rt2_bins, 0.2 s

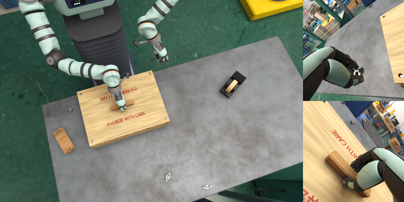R 575 18 964, 2 -4 -100, 100 1 1, 17, tips 13 25 104, 18 54 105, 3 54 105. L 429 269 1054, 0 0 -100, -84 -54 0, 10, tips 13 -28 105, 18 -51 105, 4 -50 105. Base. Camera 945 44 2091, -29 10 -95, 31 95 1

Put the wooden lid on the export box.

0 127 128 127 128 128 128 250 128 128 128 128 128 128 128 128 128 128 128 128 128 128 128 255 128 128 128 128 128 128 128 128 128 128 128 128
